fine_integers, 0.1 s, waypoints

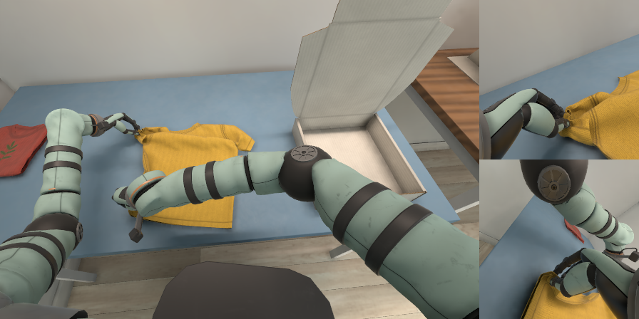R 305 313 36, 4 13 -99, 31 94 13, 0, tips 15 38 102, 19 51 106, 1 48 105. L 569 408 27, 6 -49 -87, -99 -12 0, 0, tips 15 -36 103, 18 -48 105, 7 -46 104. Base. Head 5 50. Camera 125 10 572, 55 5 -83, 9 -100 -1
30492,31284,3638,4911,30793,2096,0,1456,3803,10224,1861,5093,10562,66,4788,10464,56885,40757,2679,20589,-18185,5485,0,1515,-3559,10321,1773,-4797,10538,740,-4619,10427,0,0,0,872,8724

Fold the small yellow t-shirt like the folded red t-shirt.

30515,31263,3648,4835,30716,2274,0,1794,6789,8208,1573,2400,9138,362,3622,9857,56903,40793,2639,20666,-18133,5487,0,1821,-6895,8118,1592,-2271,9136,409,-3537,9829,-4,11,1,898,8717
